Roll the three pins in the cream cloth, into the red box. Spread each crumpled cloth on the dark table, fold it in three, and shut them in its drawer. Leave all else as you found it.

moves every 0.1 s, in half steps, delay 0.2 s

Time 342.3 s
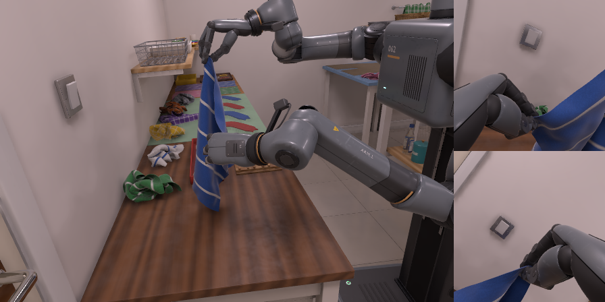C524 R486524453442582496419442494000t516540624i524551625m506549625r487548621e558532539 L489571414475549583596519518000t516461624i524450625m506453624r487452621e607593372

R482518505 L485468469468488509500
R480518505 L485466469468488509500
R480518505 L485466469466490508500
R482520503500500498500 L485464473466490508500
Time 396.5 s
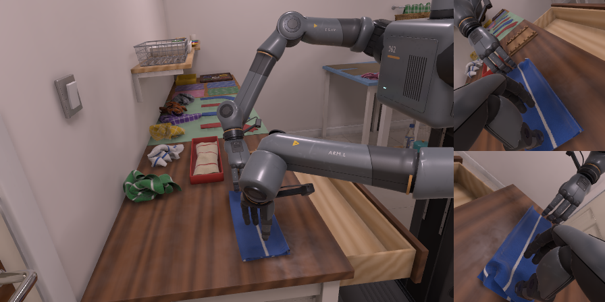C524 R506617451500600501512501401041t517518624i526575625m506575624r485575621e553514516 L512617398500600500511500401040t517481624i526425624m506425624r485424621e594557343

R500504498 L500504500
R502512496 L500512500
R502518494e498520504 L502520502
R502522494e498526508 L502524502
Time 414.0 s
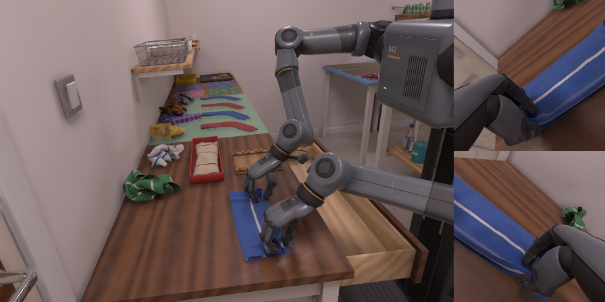C524 R516628447496600500401496489014t517531624i525561625m506560625r486559621e552525521 L522629396495600499599505511012t517470624i524442625m506440624r486439621e623580346

R496506502t500508499i499493499m500495500r500495500 Lt500499499i499507499m500505500r500505500
Rt500508499i499492499m500494500r500495500 L498504498i499506498m500505500r500505500
R500504502t500504499i499493499m500494500r500494500 Lm500505500r500505500
Rt500504499m500496500 Li500503499m500505500r500505500
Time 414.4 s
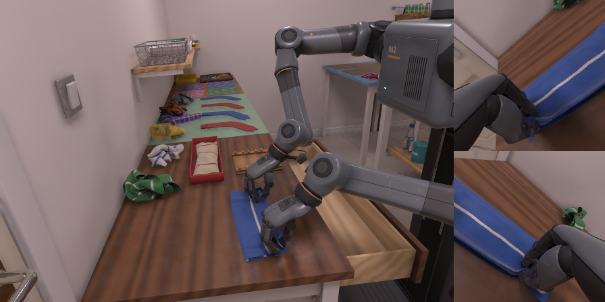C524 R515628447496600500401496489003t517535625i524555625m506554625r487553621e552525521 L521629396495600499599505511005t516468624i524448625m506446624r487445621e622580347

R500506502t501516495i499492497m500496498 Lt501494499i500501500m500501500
Rt503528490i499486494m500494496 Lt502483495i499507497m500503498
Rt504535485i499482492m500491495 Lt503473490i499514494m500506496r500501500
Rm500491495 L500506500t504471488i499516493m500508496
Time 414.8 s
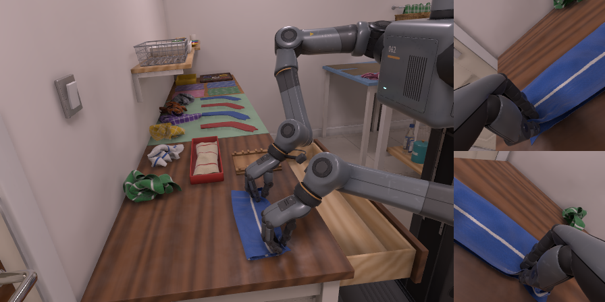C524 R515628447496600500401496489000t517535625i524551625m506551626r487548621e552525521 L521629396495600499599505511001t516468624i524451624m506450625r487451621e622580347

hold
Lt504471488i499517492m500509496
Lt504470488
hold
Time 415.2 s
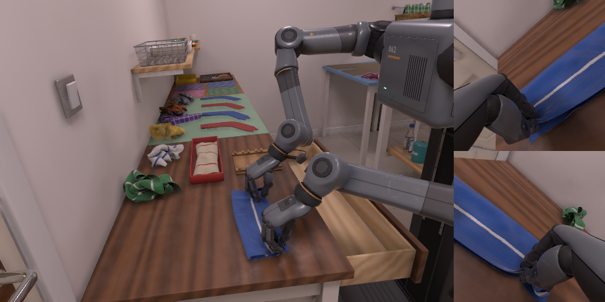C524 R515628447496600500401496489000t516537625i524552625m506552625r487548621e552525521 L521629396495600499599505511000t516466623i524452624m506450624r487452621e622580347

R498498502e500496498 L500498498t504470487m500510495e502492500
R498484502e500480498 L500484498i499518491e502478500
R498466500e500466498 L498468498e502464500
R500452500e500454500 L500452500e500456500
R502444500e500450502 L502444500e498452498
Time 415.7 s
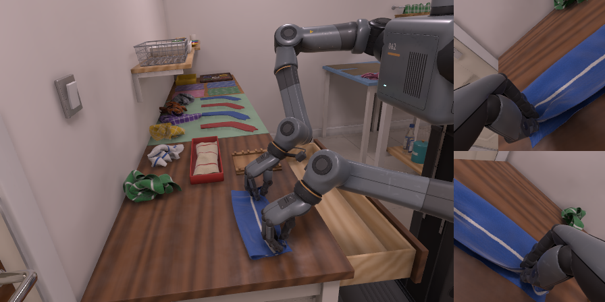C524 R515625447497600500401497489000t515538624i524552625m506552625r487548621e552523521 L521626396496600499599504511000t516464623i524451624m506450625r487452621e622578347

R502450500e500454502 L500450500e500456498
R500456500e500458500 L498456500e500458500
R500468500e500464496 L500466500e502460502
R500482500e498478496 L500482500e502470502
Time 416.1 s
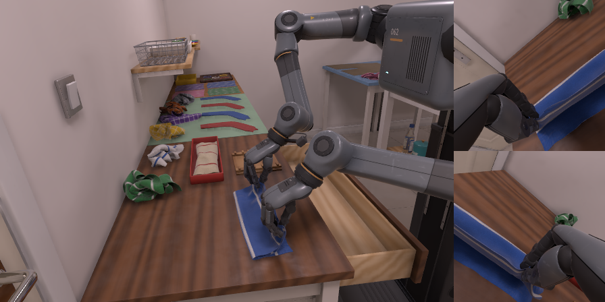C524 R515615447496600500401496489000t514538624i524552625m506553625r487547621e552513522 L521616396496600499599504511000t516464623i524451624m506450625r487452621e622568346

hold
hold
hold
hold
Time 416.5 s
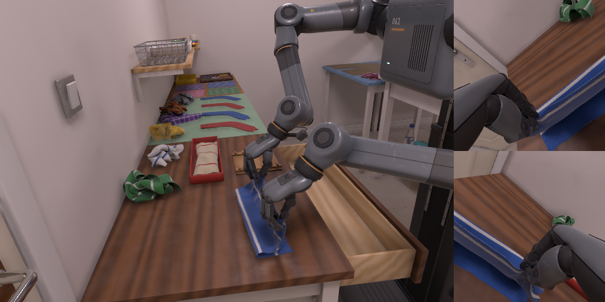C524 R516611447497600500401497489000t514538624i524552625m506553625r487547621e552508521 L521612396496600499599504511000t516464623i524451624m506451625r487452621e622562347

hold
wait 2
R500494500 L500494500
R500484500e500484500 L500484500e500486500
R500472500e500472498 L500472500e500472500
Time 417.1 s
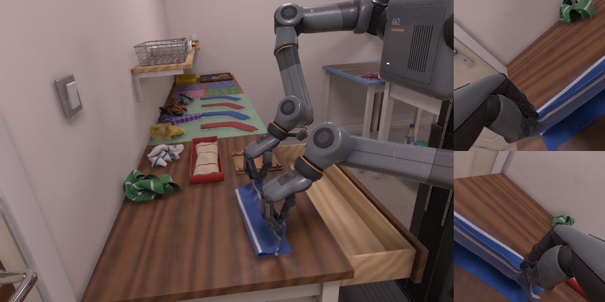C524 R515611447497600500401497489000t514538624i524552625m506553625r487547621e552508521 L521612396496600499599504511000t516464623i524451624m506451625r487452621e622562347

R500462500e500462498 L502462500e500462500
R500454500e500456500 L502454500e500458498
R500448500e500452502 L500448500e500456498
R500452500e500456502 L500454500e500456500
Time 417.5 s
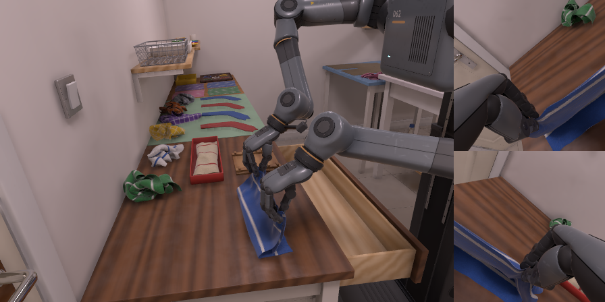C524 R515605447497600500401497489000t514538624i524552625m506553625r487547621e552503521 L521606396496600499599504511000t516464623i524451624m506451625r487452621e622557347

R500456500e500456500 L500456500e500456500
R500458502e500456500 L500456500e500456500
R502458500e500458500 L500456500e500456500
R502454500e500456500 L500454500e500456498
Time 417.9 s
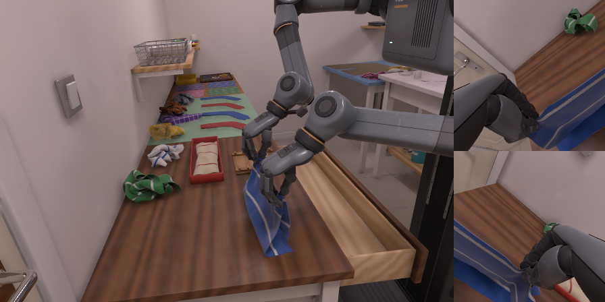C524 R515594447497600500401497489000t514538624i524552625m506553625r487547621e552492522 L521595396496600499599504511000t516464623i524451624m506451625r487452621e622547346

R500458500e500458500 L502458500e500458500
R500458500e500458500 L500460500e502458500
R500458500e500458500 L500458500e500458500
R500458500e500458500 L500458500e500458500
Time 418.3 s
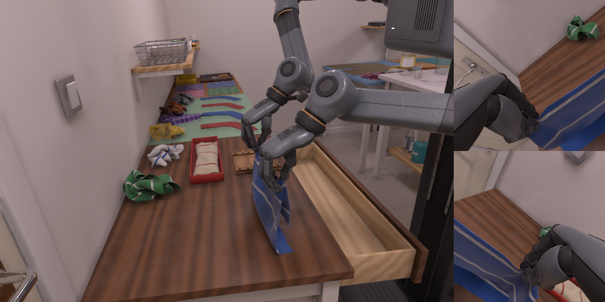C524 R515585447497600500401497489000t514538624i524552625m506553625r487547621e552483522 L521586396496600499599504511000t516464623i524451624m506451625r487452621e622538346

R500460502e500460500 L500460500e500458500
R500458500e500458498 L502460500e500458500
R500458500e500458498 L500458500e500458500
R502462500e500460498 L500462500e502460500
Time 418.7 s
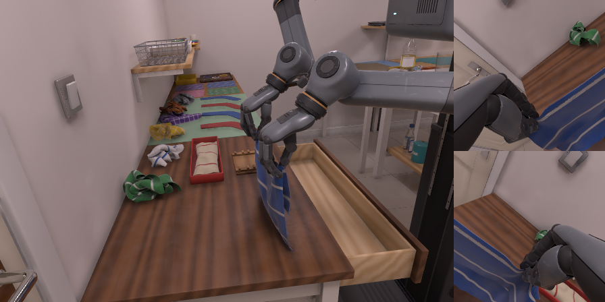C524 R515575447497600500401497489000t514538624i524552625m506553625r487547621e552474522 L521576396496600499599504511000t516464623i524451624m506451625r487452621e622529346

R502468500e500466498 L500468500e502462502
R500480500e500478498 L502480500e502472502
L500492500
hold
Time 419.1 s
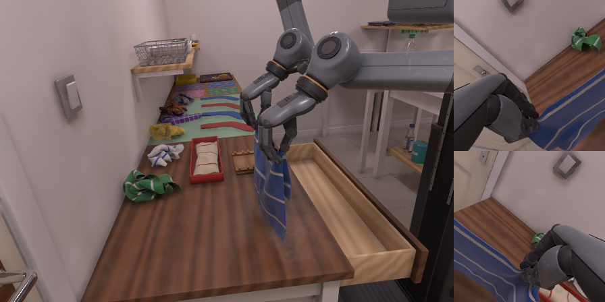C524 R515568447497600500401497489000t514538624i524552625m506553625r487547621e552465521 L521569396496600499599504511000t516464623i524451624m506451625r487452621e622520347

hold
hold
hold
hold
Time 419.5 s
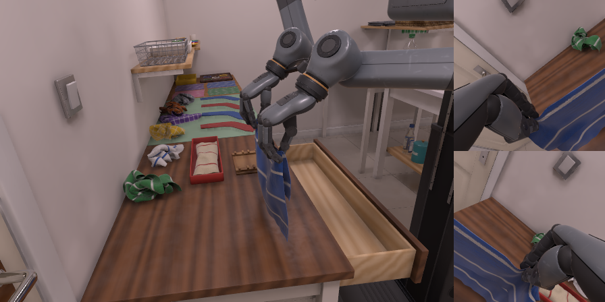C524 R515568447497600500401497489000t514538624i524552625m506553625r487547621e552465521 L521568396496600499599504511000t516464623i524451624m506451625r487452621e622519347

hold
hold
hold
hold
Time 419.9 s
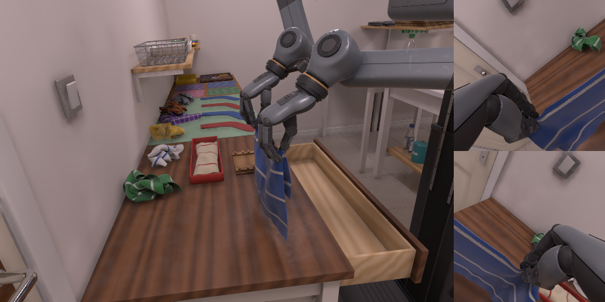C524 R515567447497600500401497489000t514538624i524552625m506553625r487547621e552465521 L521568396496600499599504511000t516464623i524451624m506451625r487452621e622519347

hold
hold
hold
hold
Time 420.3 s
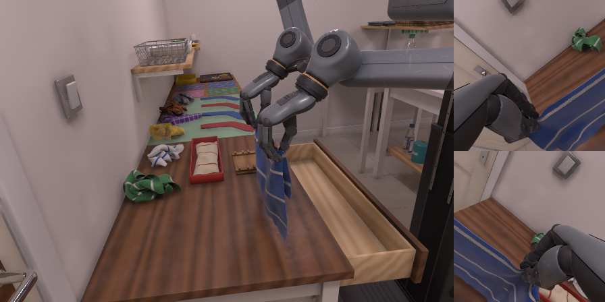C524 R515567447497600500401497489000t514538624i524552625m506553625r487547621e552464521 L521568396496600499599504511000t516464623i524451624m506451625r487452621e622519347

hold
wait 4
R516498503 L514498503
R530498507500502500500 L528496505502502500500
R540498510 L536496508
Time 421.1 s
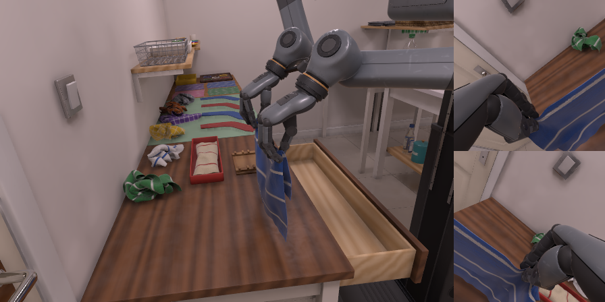C524 R515567447497600500401497489000t514538624i524552625m506553625r487547621e552464521 L521568396496600499599504511000t516464623i524451624m506451625r487452621e622519347

R542498510500502498500 L538496510500502498500
R544498510500502498500e502494504 L542496512
R546498510500504498500 L542498510500504498500
R548500512 L544498510
